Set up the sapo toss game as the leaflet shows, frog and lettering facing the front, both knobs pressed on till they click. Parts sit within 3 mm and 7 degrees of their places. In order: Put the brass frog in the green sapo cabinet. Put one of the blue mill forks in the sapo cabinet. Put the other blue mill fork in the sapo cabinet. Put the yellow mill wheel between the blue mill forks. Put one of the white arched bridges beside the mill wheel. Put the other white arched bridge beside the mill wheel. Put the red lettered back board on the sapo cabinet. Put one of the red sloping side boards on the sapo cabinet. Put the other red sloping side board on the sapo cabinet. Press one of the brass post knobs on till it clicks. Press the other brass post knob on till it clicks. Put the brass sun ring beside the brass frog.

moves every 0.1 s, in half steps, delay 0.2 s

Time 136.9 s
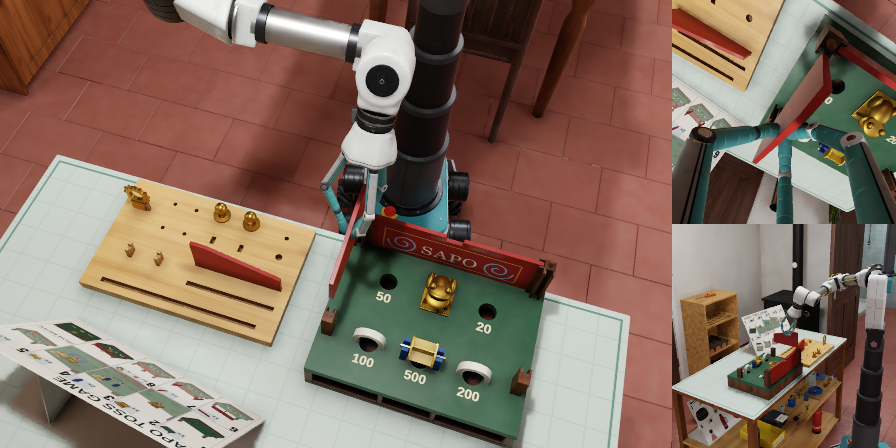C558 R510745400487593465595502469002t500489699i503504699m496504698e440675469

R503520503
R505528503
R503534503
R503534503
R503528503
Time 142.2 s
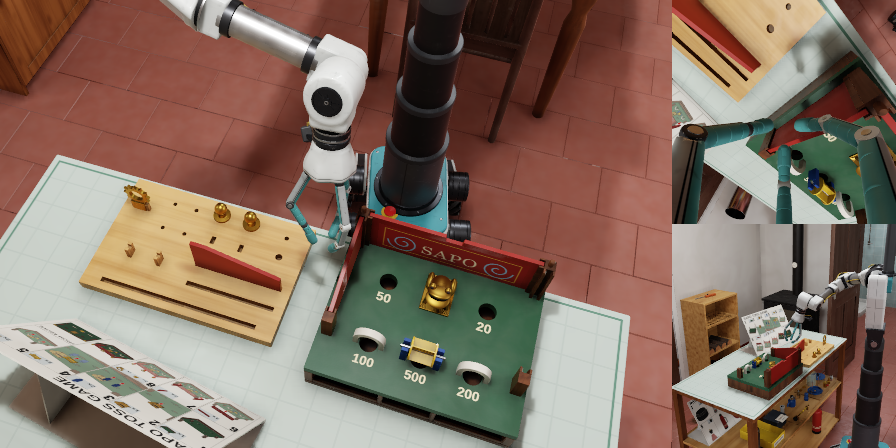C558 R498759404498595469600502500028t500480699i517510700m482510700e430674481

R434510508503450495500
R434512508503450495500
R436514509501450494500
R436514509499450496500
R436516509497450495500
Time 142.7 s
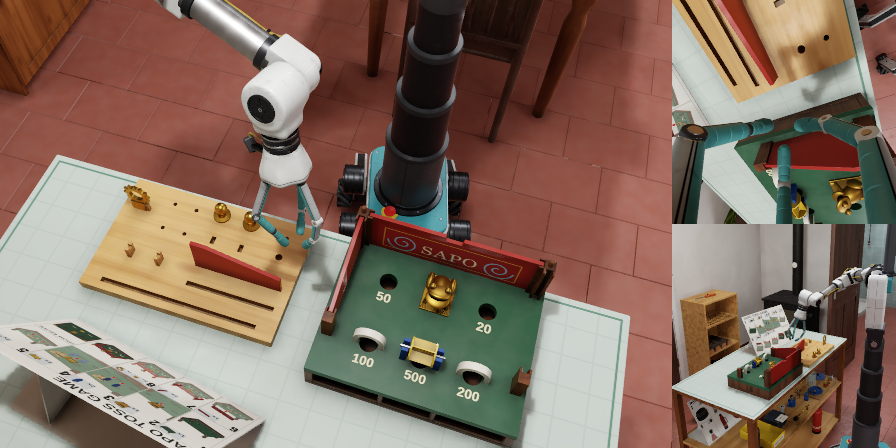C558 R485762406511596474594499534028t500480699i517510700m482510700e423668492

R436516509497450495500
R436518509496452493500
R438520507496452493500
R436522507494452492500
R438522507494450492500
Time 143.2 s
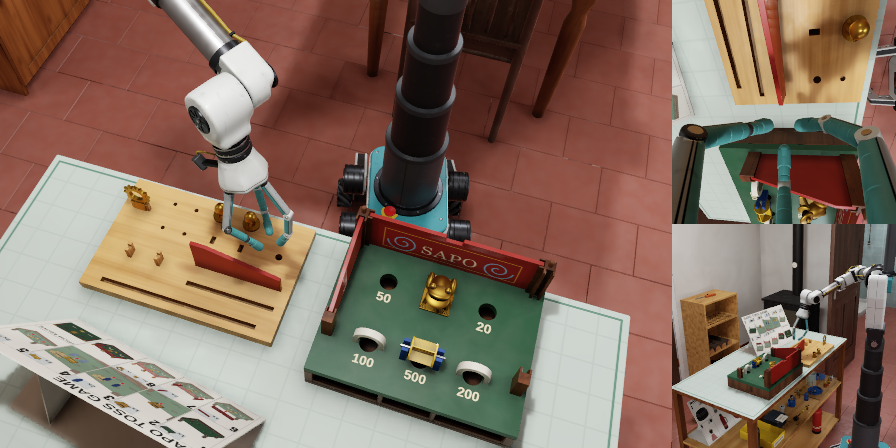C558 R473766407523595479577496564028t500480699i517510700m482510700e419664499

R438524507492450492500e500496502
R440526508490452491500e501498496
R444530509488454491500
R447536507487456493500
R455538505489462493500
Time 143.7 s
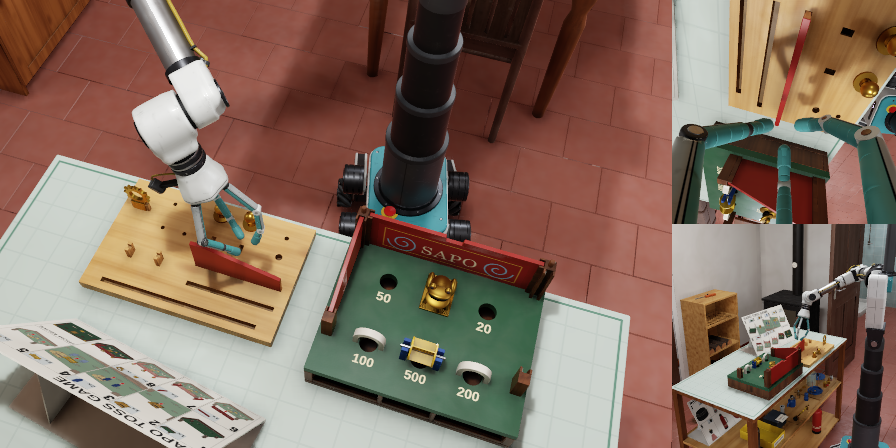C558 R461771409535592484551496586028t500480699i517510700m482510700e418663502

R466536504493472494500
R483526504497482497500
hold
R499504504
hold
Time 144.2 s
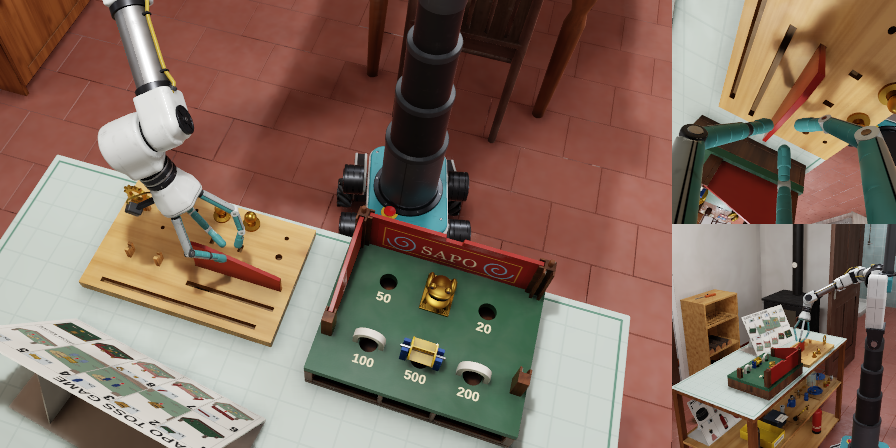C558 R453778409543590487531499595028t500480699i517510700m482510700e419666499

hold
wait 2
R505508503498500501500
R508518502
R510530502
R511536499498502501500t500502500i497498500m502498500
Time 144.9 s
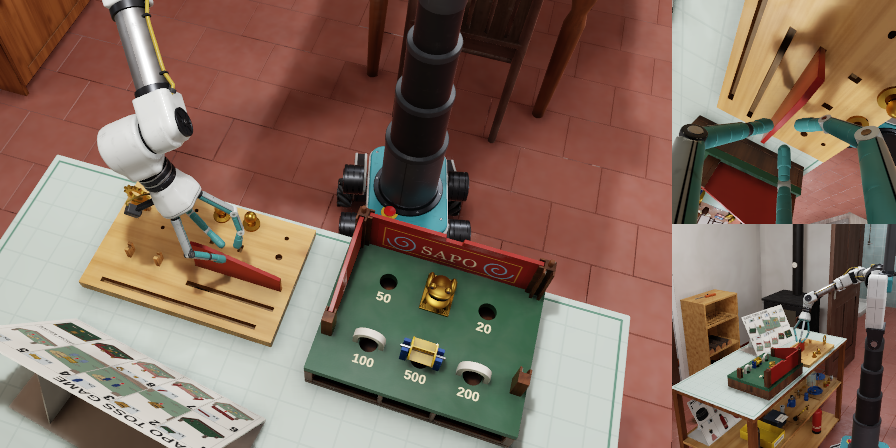C558 R453779410542590487531499595028t500480699i517510700m482510700e419666499

R510538500t500505500i496497500m504497500
R508536500i496497500m504497500
R506522501500500502500t500505500i495497500m505498500
R506512501t500505500i495498500m505498500
Rt500505500i495498500m504498500
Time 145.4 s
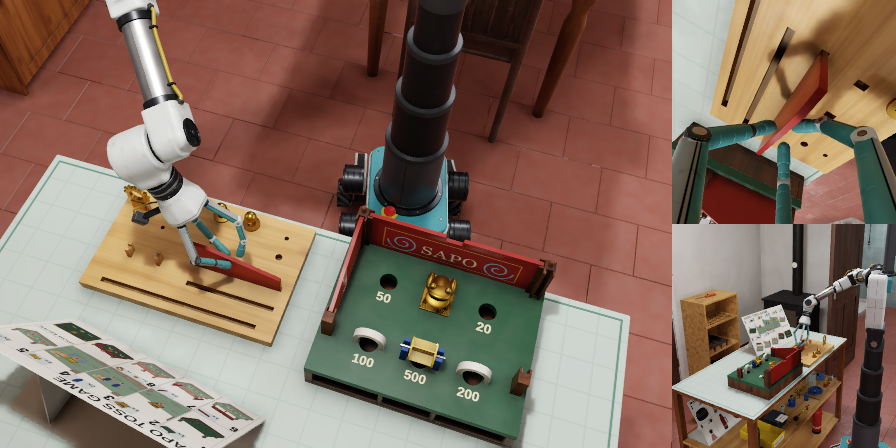C558 R455786409542590486531500595019t500484699i514508700m486508700e421670497

Rt500499500i495497500m504497500
Rt500499500i500499500m504497500
Rm505497500
Ri499498499m501499499
R501496502t500510496i487492495m510493495
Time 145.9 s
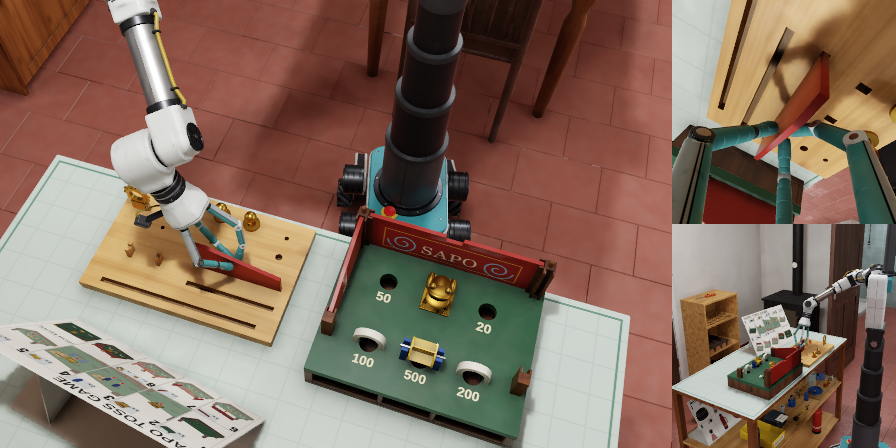C558 R455788409541590486531501595009t500486700i507505700m492505700e421671496

Rt500519493i477486490m519487490
Rt500525490i473483486m526483486
Ri475484486m526484485
Rt500523491i474484486
Rt500522491
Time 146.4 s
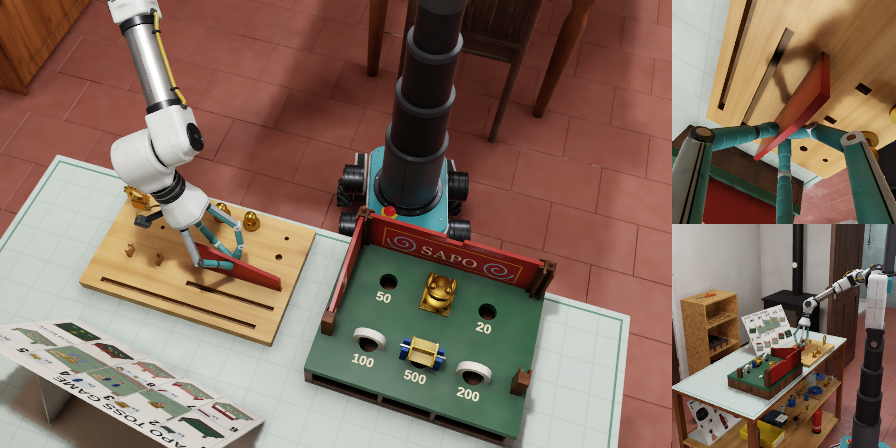C558 R455788409541590486531500595002t500488699i503503698m496503699e421671496

hold
hold
R504486501
R504476501
R502466500
R503460503
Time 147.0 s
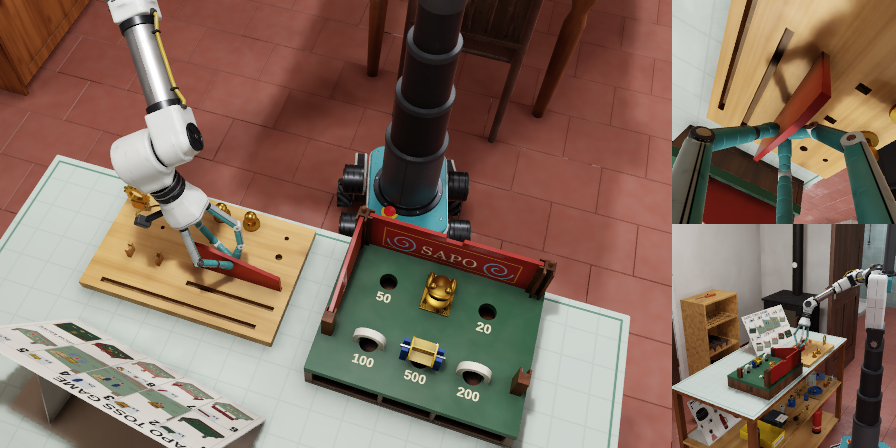C558 R455788409541590486531500595002t500488698i503504698m496504698e421671496

R503458503
R503460503
R501470502i474483485
hold
hold
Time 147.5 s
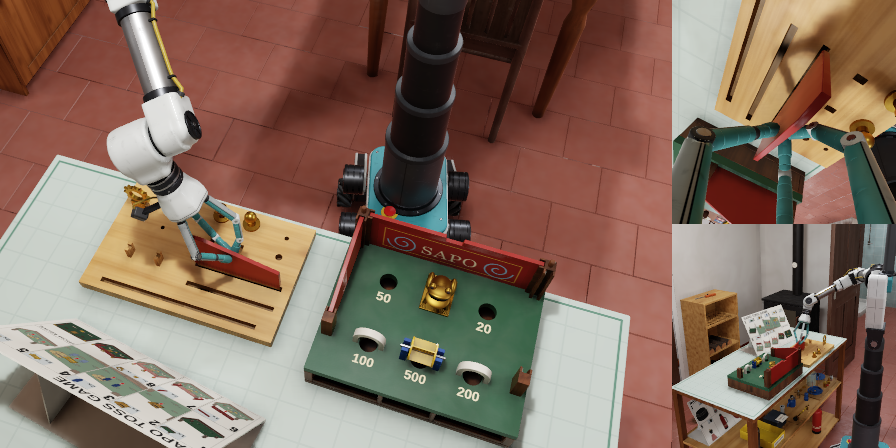C558 R455781409541590486531501595002t500488698i503504698m496504698e420668499

hold
hold
R506476501e498490501
R510454500e494482507
R521420497e490470514
